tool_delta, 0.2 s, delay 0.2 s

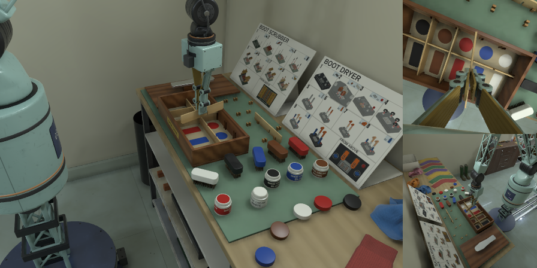R 2 591 1036, 0 100 0, 59 0 -81, 3. Base. Camera 1525, 0 56 83, 100 0 0

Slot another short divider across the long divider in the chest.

R501501513500500500497 B500500500
